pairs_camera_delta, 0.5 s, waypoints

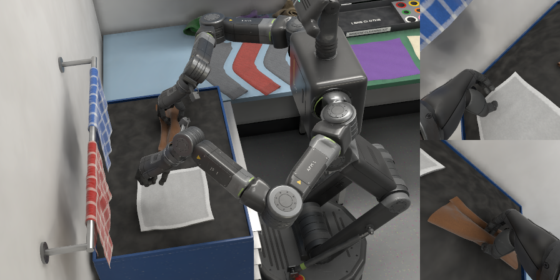R -132 -70 1898, 6 69 72, -99 11 -3, 21, tips 15 22 125, 24 57 126, 6 59 125, -10 43 57, -22 41 51. L -166 123 1632, -3 69 72, 100 5 -1, 25, tips 15 -27 124, 24 -66 126, 6 -67 125, -10 -41 66, -22 -39 60. Base. Camera 2286, -6 -69 -72

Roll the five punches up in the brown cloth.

R: position x=+1 y=+0 z=+0 rotation rx=+0.1 ry=+0.3 rz=-0.3 grip=-15 thumb thumb_x=+2 thumb_y=+21 thumb_z=-5 index index_x=-2 index_y=-11 index_z=-4 middle middle_x=-1 middle_y=-9 middle_z=-4 ring ring_x=+0 ring_y=+0 ring_z=-1 little little_x=+0 little_y=+0 little_z=+0 | L: position x=+0 y=+0 z=+0 grip=-1 thumb thumb_x=+1 thumb_y=+0 thumb_z=+0 index index_x=+0 index_y=+0 index_z=+0 middle middle_x=+0 middle_y=+0 middle_z=+0 ring ring_x=+0 ring_y=+0 ring_z=+0 little little_x=+0 little_y=+0 little_z=+0 | base forward=+0 left=+0 turn_left=+0.0
